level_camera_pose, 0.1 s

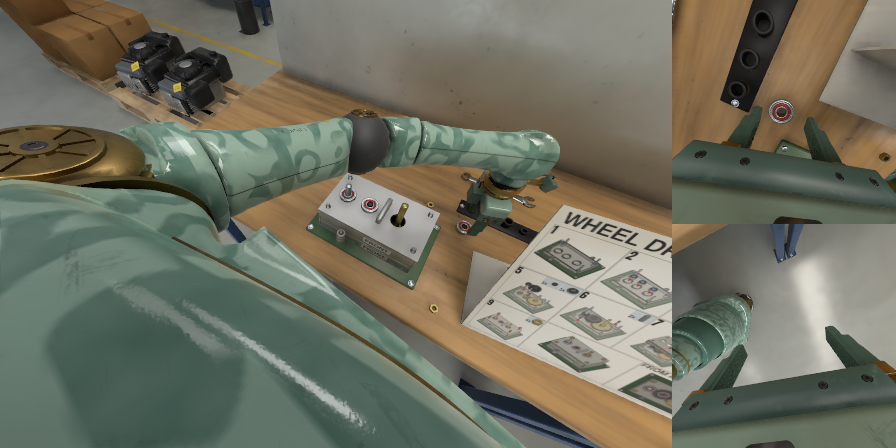R 445 409 -355, 0 100 -1, 77 -1 -64, 110. L 344 482 288, 10 99 -3, -30 0 -95, 60. Base. Head 40 60. Camera 539, 0 87 50, 100 0 0
R611602161500600499577499436110 L586621322510599497470500405060 B500500500 E500500

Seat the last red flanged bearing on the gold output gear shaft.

L586622322
